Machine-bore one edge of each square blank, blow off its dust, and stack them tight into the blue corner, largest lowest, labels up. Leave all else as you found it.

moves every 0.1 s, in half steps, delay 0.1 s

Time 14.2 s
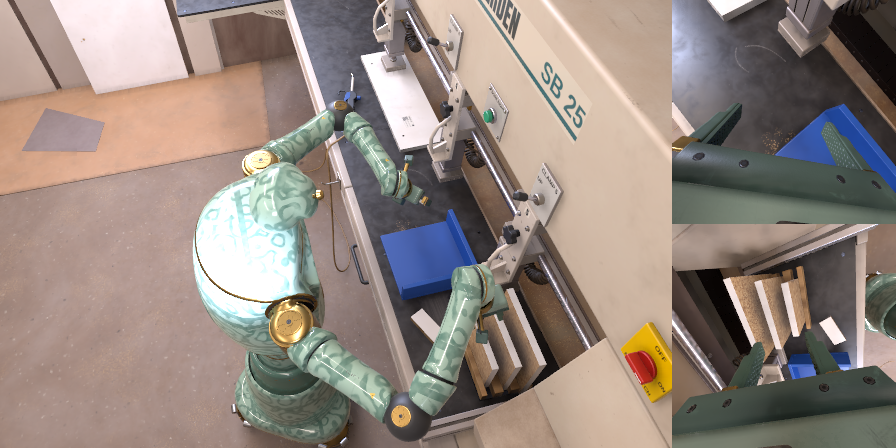C555 R573789389530595507407531481056e522766328 L545832519534582546581500441110e488780555

R594552522497500507500
R594552522497500507500
R591552521499500506500
R584554518499500506490
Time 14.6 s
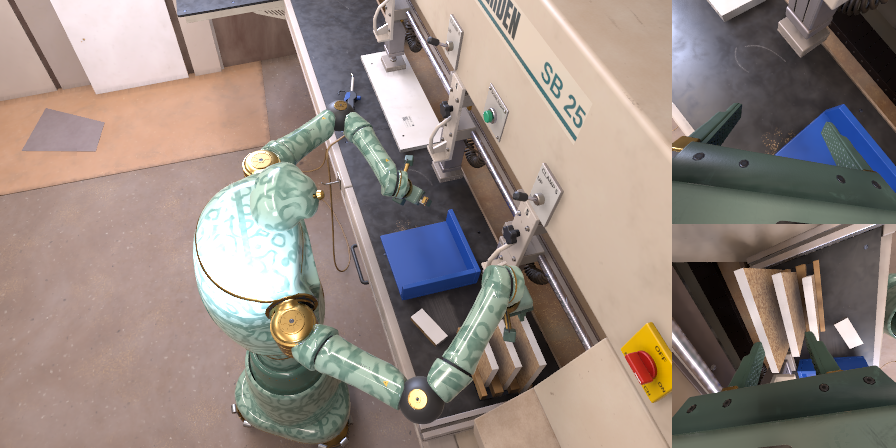C555 R593799394524597506405525481056e533772343 L545832519534582546581500441110e488780555

R557556512495500515500
R528556506493500526496
R507556503494500525500
R498552501494500518500
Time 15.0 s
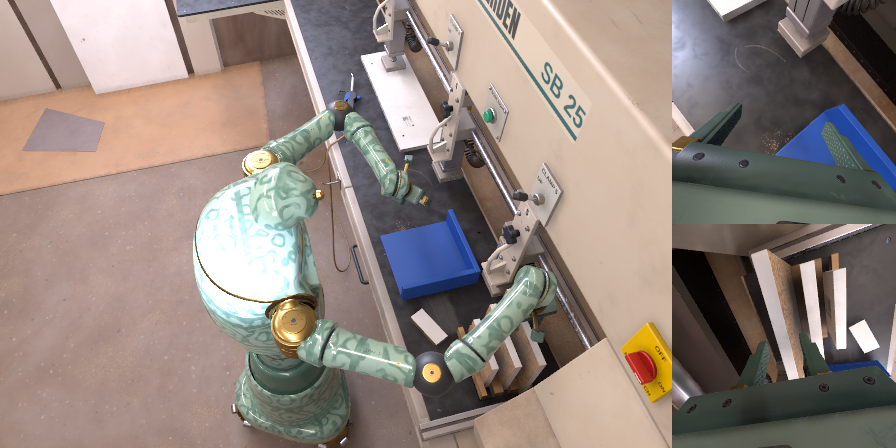C555 R603809396513599503403514480042e538774354 L545832519534582546581500441110e488780555

R497534499496500509500
R499512498
hold
R500498500500500500460
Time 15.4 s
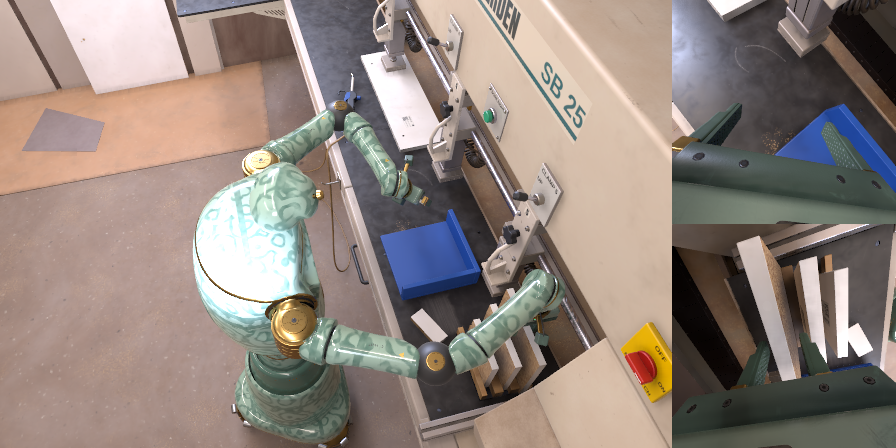C555 R603817396504600501402504480042e539776359 L545832519534582546581500441110e488780555

R500498500500500500460
R498498501502500499479
hold
hold
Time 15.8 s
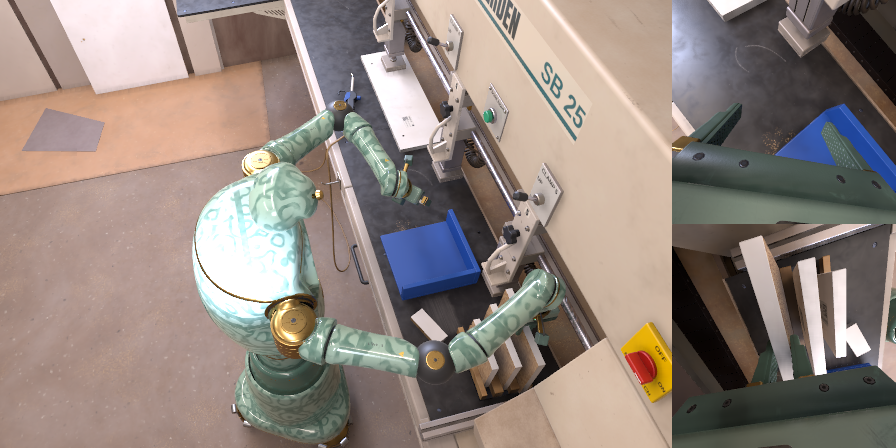C555 R603817396503600501402503480018e540776359 L545832519534582546581500441110e488780555

hold
hold
hold
R493480500501500494500
R482458497502500492500
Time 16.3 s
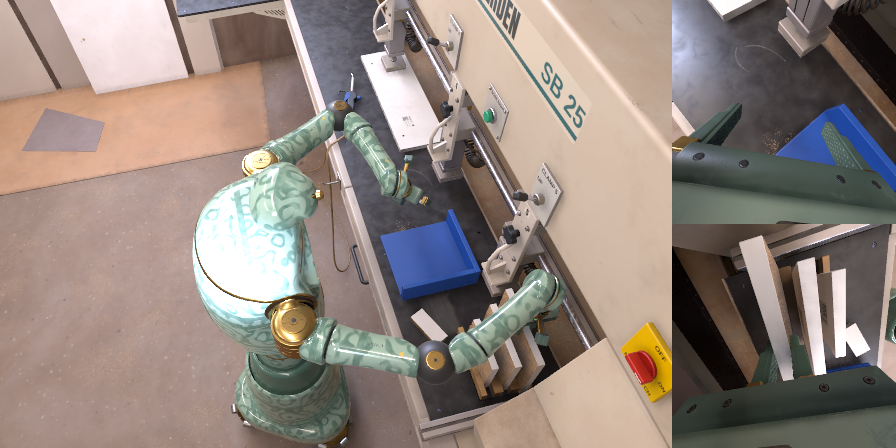C555 R602817396503600501402503480018e540776360 L545832519534582546581500441110e488780555

R475440494502500485500
R472432494505500478500
R473434495506500472500
R475438497509500469500
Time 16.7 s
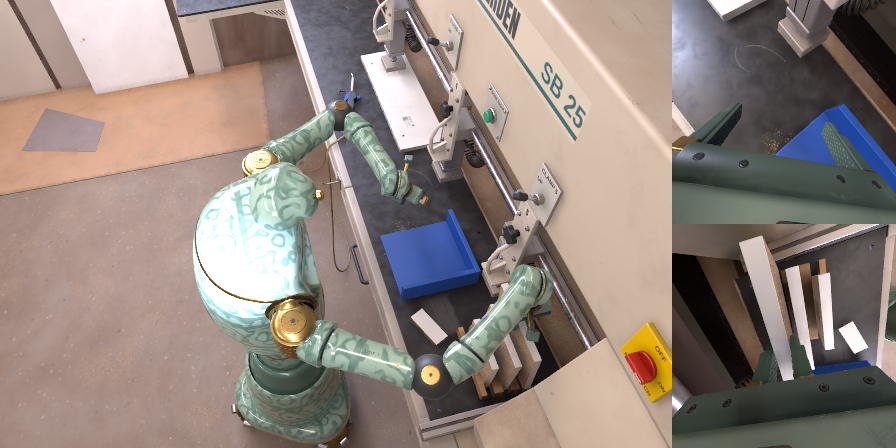C555 R598806395515599503403515480018e537773351 L545832519534582546581500441110e488780555

R469436496507500470500
R462426493506500475500
R455414493504500481500
R450406491504500483500
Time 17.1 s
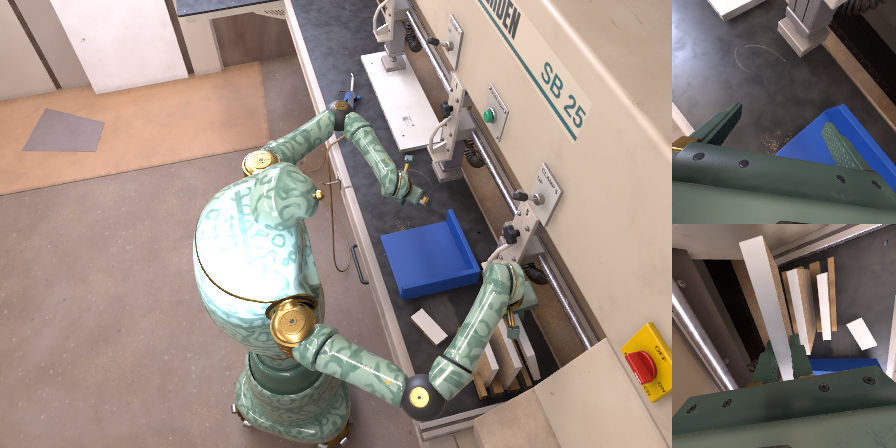C555 R591793394534594507408535481018e531770339 L545832519534582546581500441110e488780555

R447404491504500483500
R443406488505500485500
R428428486503500489500
R412452484
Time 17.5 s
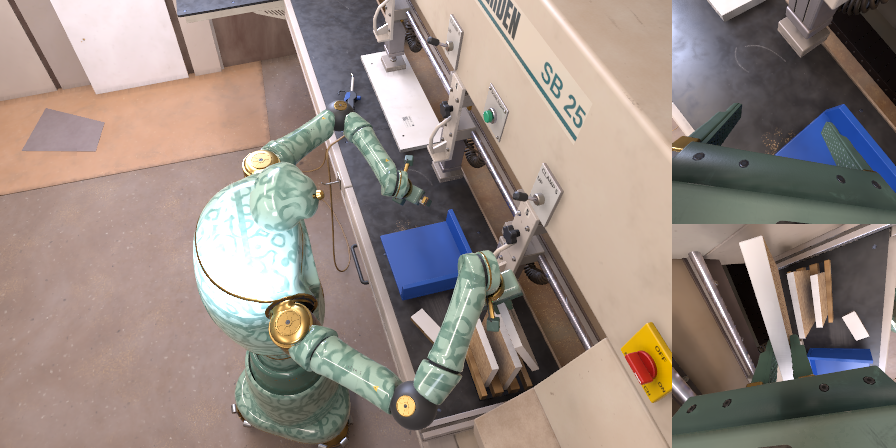C555 R580774391543590509412544482018e525762333 L545832519534582546581500441110e488780555

R400474480
R403488481501498497500
R436496488
R475496494502500499500
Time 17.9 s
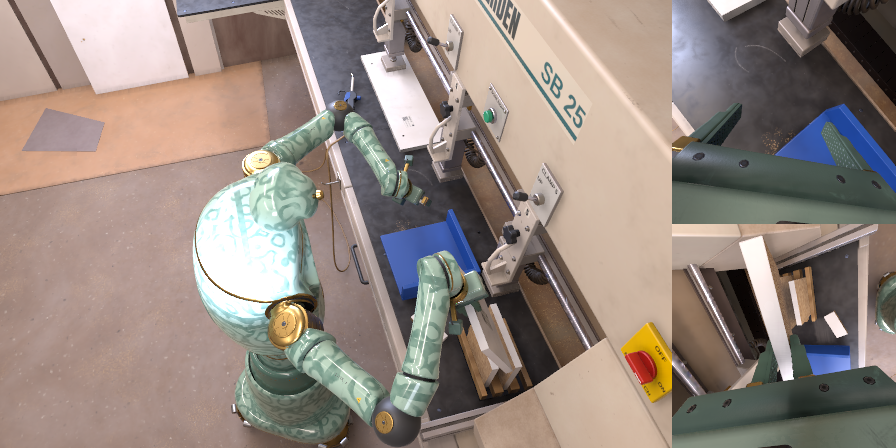C555 R561770388545589509413546482018e516758324 L545832519534582546581500441110e488780555

hold
hold
R498496501
R497496499501500497500
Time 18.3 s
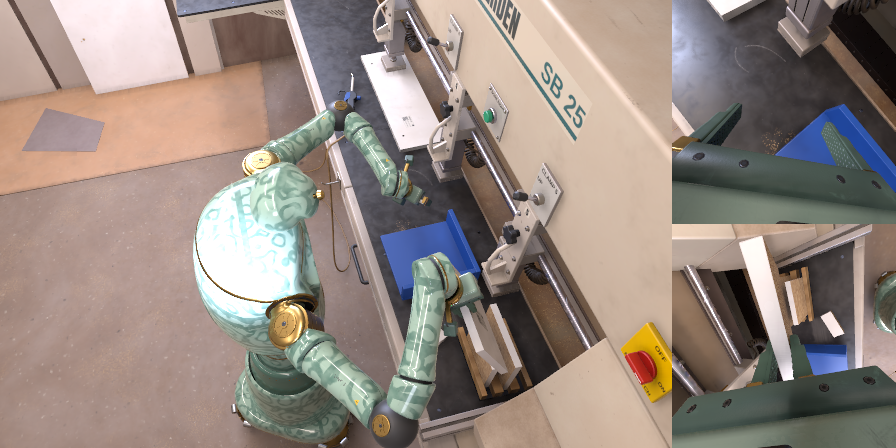C555 R560770387545589509413546482018e514758323 L545832519534582546581500441110e488780555

B500501500
B499505500
B497510500
B495515500
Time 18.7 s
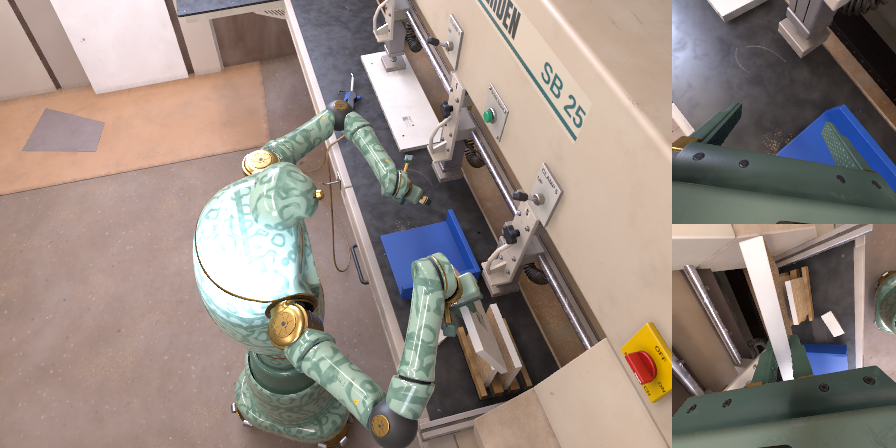C555 R560771388545589509413546482018e514758323 L545832520534582546581500441110e488780555

B494521500
R495494503 B493526500
B491531500
B490534500
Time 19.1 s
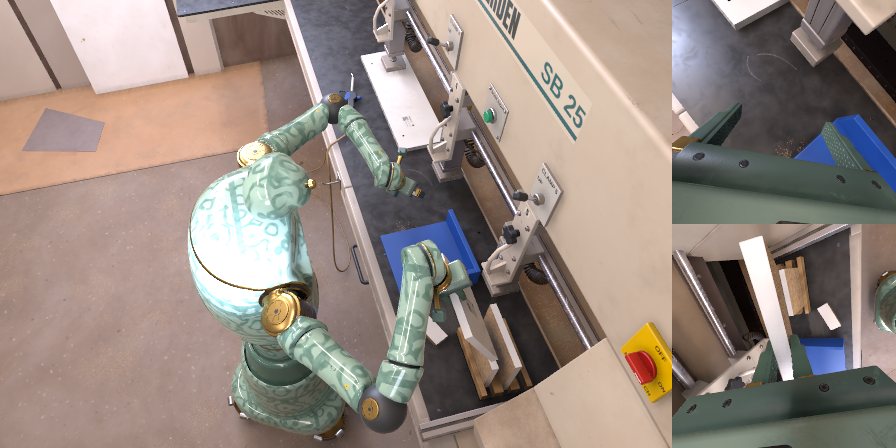C555 R555771397545589509413546482018e510758331 L540832528534582546581500441110e484780563

B489539500
B488543500
B486547500
B486548500
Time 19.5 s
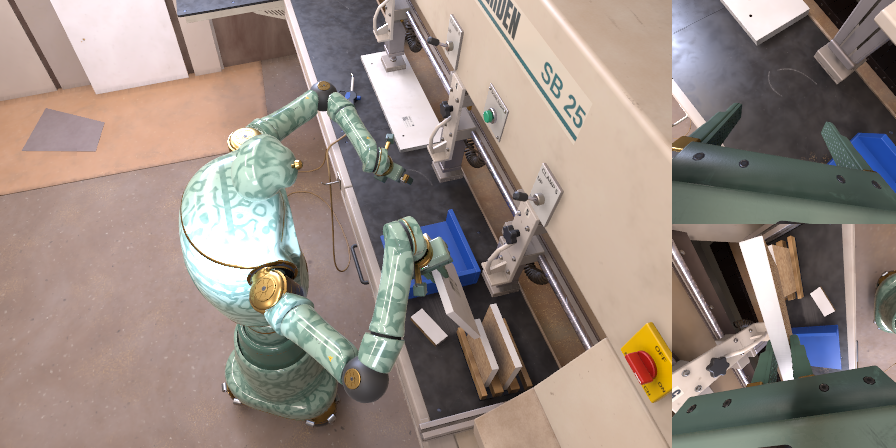C555 R545771414545589509413546482018e499758350 L530832546534582546581500441110e473780582

B485551499
R499496498501500497500 B484553499
B484555500
B484556500
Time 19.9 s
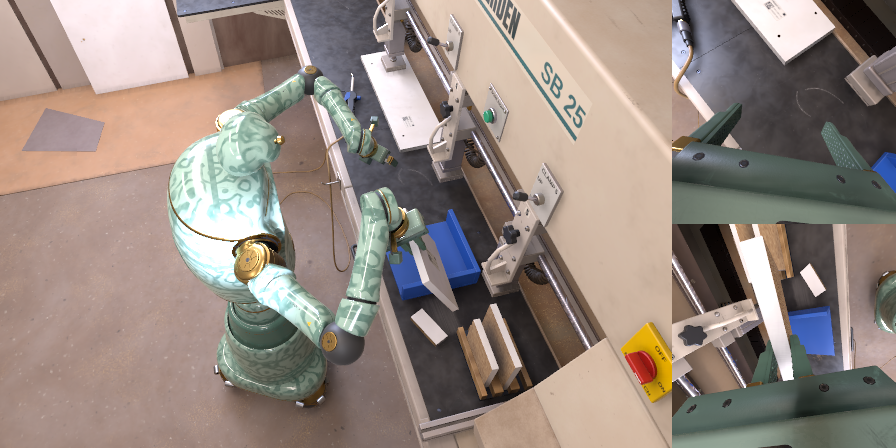C555 R534771431545589509413546482018e490758364 L520832563534582546581500441110e464780596

B484557500
B484557500
B484556500
B484554500
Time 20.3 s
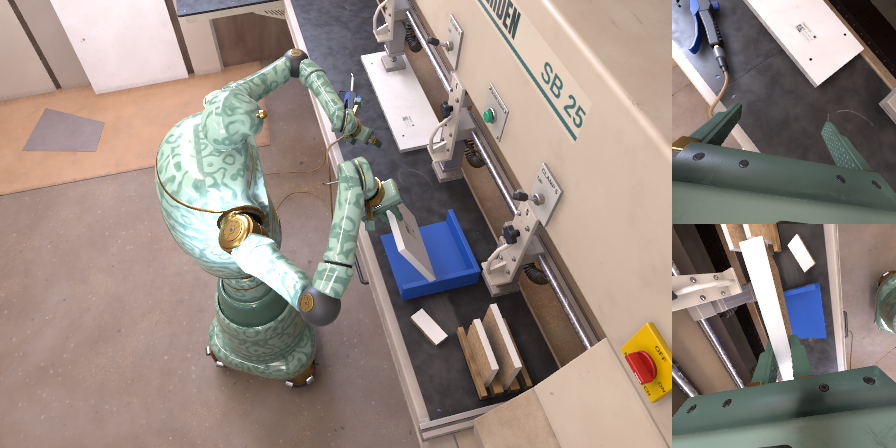C555 R521770456545589509413546482018e475758391 L507832587534582546581500441110e449780623

B485552500
B486550500
B486548500
B487546500
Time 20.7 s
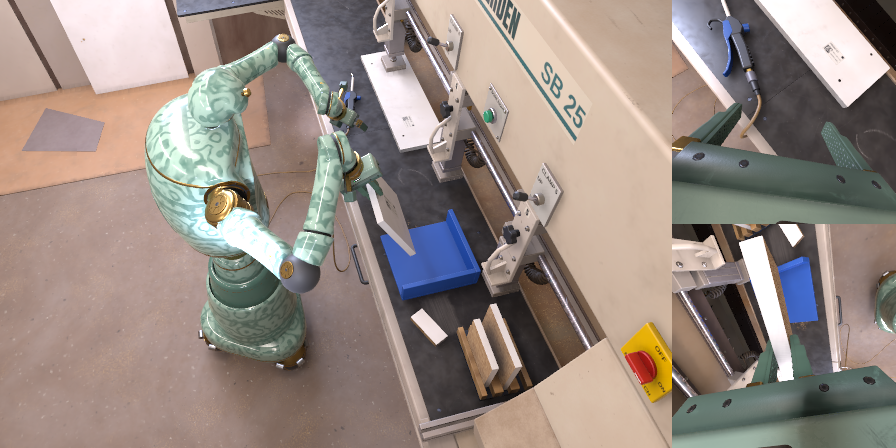C555 R510771475545589509413546482018e464758410 L496832606534582546581500441110e438780642

B488541500
B489537500
B490533499
L499498498 B492528499
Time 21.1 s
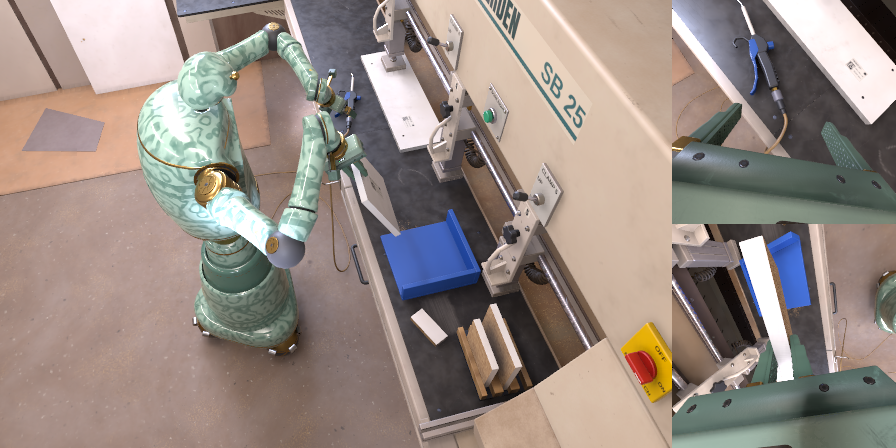C555 R502770488545589509413546482018e458758422 L488832620534582546581500441110e432780654

B493524500
B495519501
B496513500
B498507500
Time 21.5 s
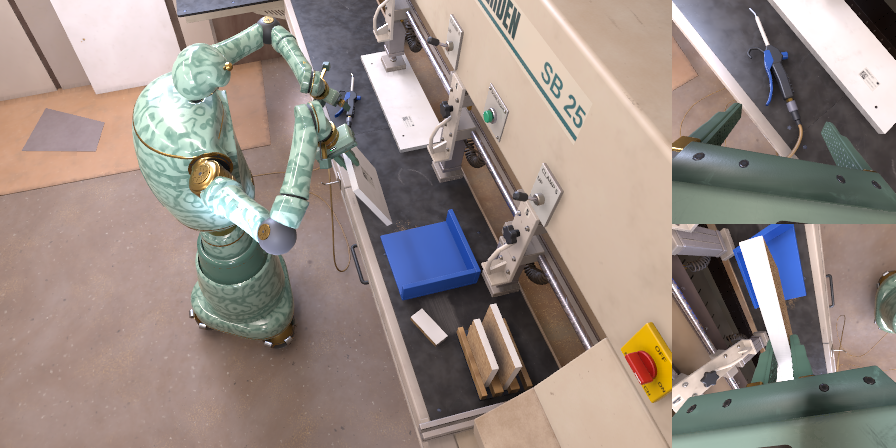C555 R497770497545589509413546482018e452758432 L483832629534582546581500441110e426780664

hold
hold
hold
hold
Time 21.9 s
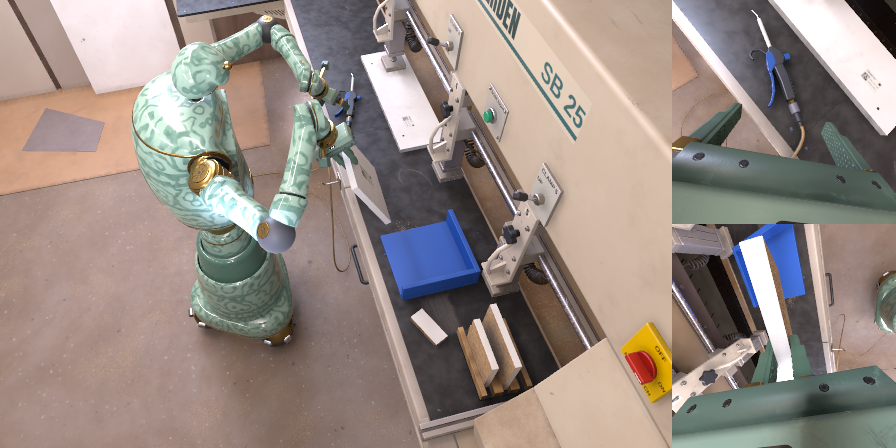C555 R497771497545589509413546482018e451758433 L483832629534582546581500441110e426780665

hold
hold
R515532517502492485500
R532566536502482473500
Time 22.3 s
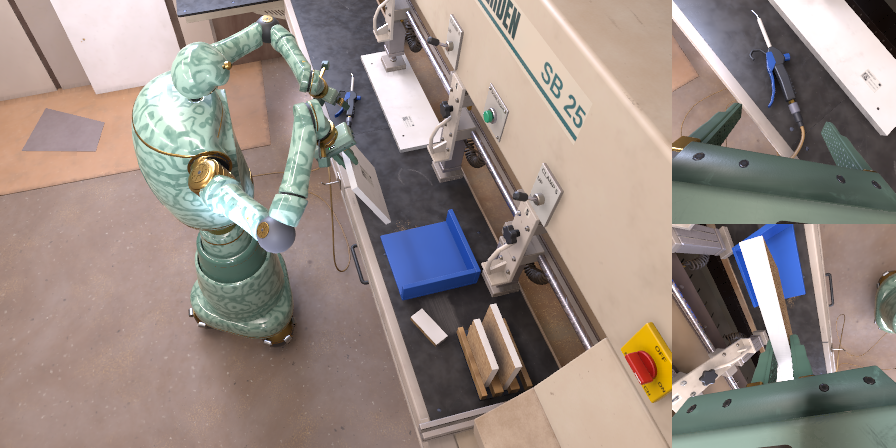C555 R498773499549587511415550481018e452760432 L483832629534582546581500441110e426780665

R536586543501478468500
R534586543504480469500
R529586543507482470500
R524586542507484470500
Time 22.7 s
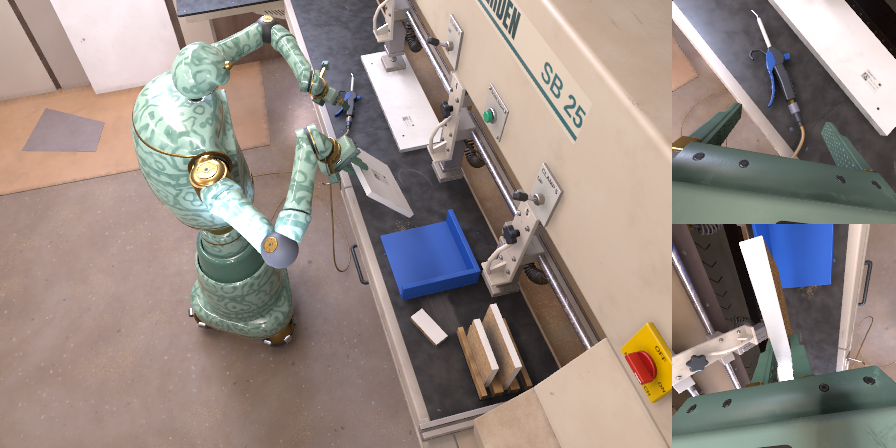C555 R506792508565573522433568472018e451775430 L483832629534582546581500441110e426780665

R517586542508484471500
R512588542508486471500
R504590540511490472500
R497590540513494471500
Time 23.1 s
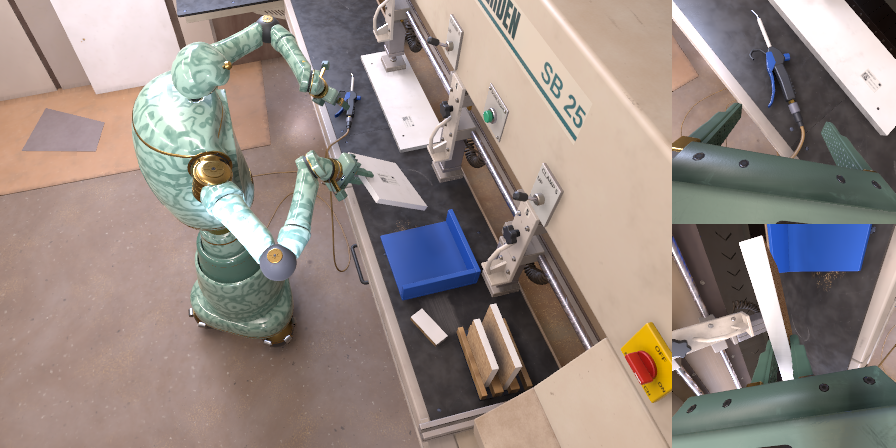C555 R510811517576556533451583472018e449787429 L483832629534582546581500441110e426780665

R488588538514498473500
R479588539514502473500
R473586536515506472500
R466586536514508470500e490592537
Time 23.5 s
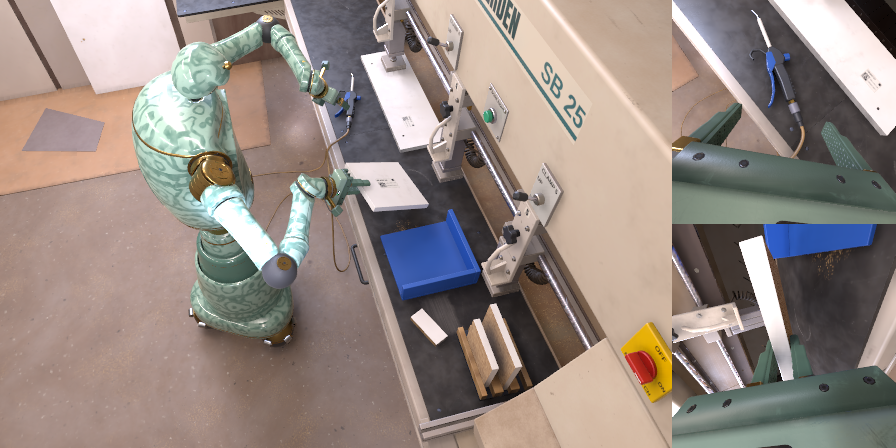C555 R507830524586535536469593482018e448804433 L483832629534582546581500441110e426780665

R457582534515510472500
R451578531515514472500
R444574528515516472500
R443568526515514472500
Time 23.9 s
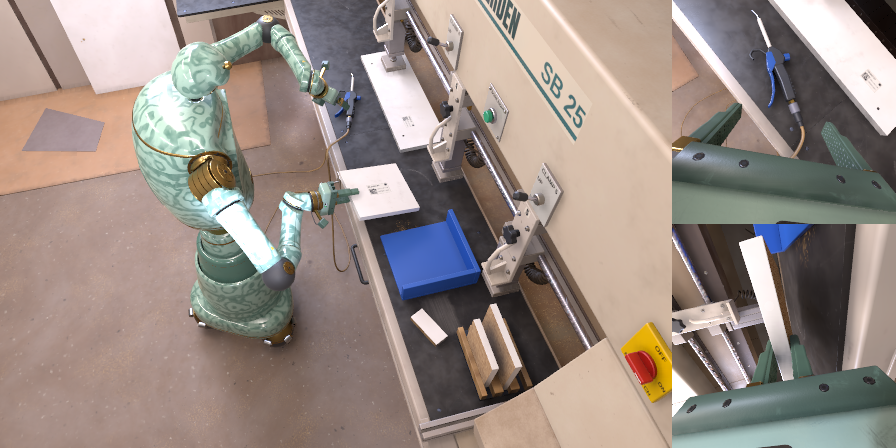C555 R500845530594516530485599493018e445820441 L483832629534582546581500441110e426780665

R456560520510508478500e468562543
R471550511504504488500e481536531
R488542503503502493500e488520519
R494534501
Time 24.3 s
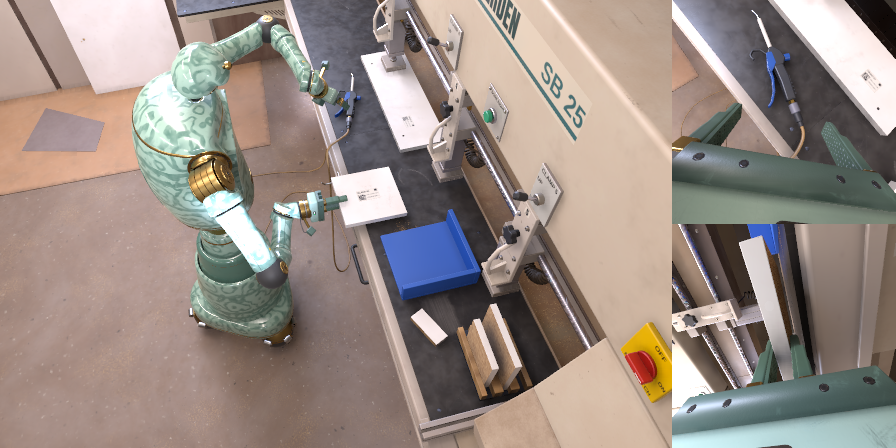C555 R492858533597503525497600500018e437834450 L483832629534582546581500441110e426780665

R498518501
R498506501499500498514
R500500500
hold
